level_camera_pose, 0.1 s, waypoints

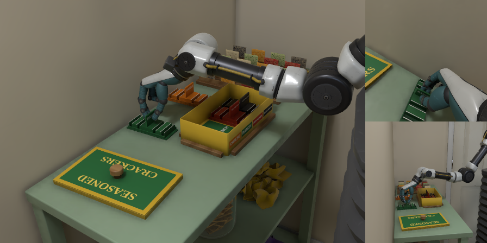R -111 542 980, -20 97 -16, -84 -9 54, 9, tips 15 34 124, 24 57 126, 6 59 125, -10 40 66, -22 40 59. Base. Camera 589, -3 50 86, 100 5 0
R472636495480597484416491554009t500500500i500500500m500500500r500500500l500500500 B500500500

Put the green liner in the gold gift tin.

R472636495480597484416491553000t500505500i500494500m500495500l500500499
